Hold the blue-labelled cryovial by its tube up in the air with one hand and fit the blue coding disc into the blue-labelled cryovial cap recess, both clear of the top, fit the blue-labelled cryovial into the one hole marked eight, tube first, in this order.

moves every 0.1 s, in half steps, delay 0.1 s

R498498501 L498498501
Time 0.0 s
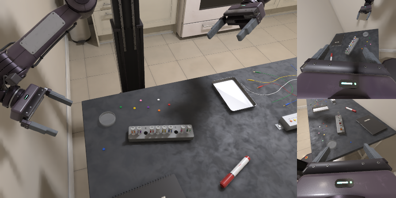C549 R430631344585552489491493401110e442570410 L551592393433536435450543575110e601519502

R498500501498498501500
R495500496494494507500
R489502489486488513500
R482504481475478522500
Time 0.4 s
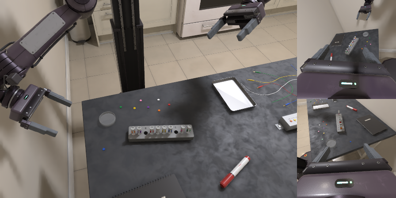C549 R429631342583555490497488401110e441570410 L551591393433536435450543575110e601519502

R480506474464468532500
R483506464455456537500
R494502455445440543500
R510498447434422546500
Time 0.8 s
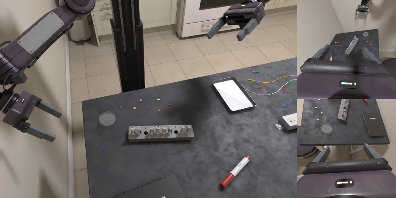C549 R427632332563577494546457422110e439571411 L551591393433536435450543575110e601519502

R530494444426406544500
R554490446423392539500
R580488458422380535500
R601488473424376527500
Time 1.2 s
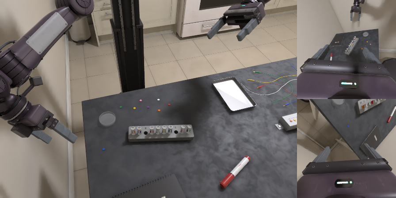C549 R438630322545589491589455502110e436573413 L551591392433536435450543575110e601519502

R616492494430374520500
R622498517438376514500e491506504
R621502537445382510500e489504501
R608506554453390504500e491504504
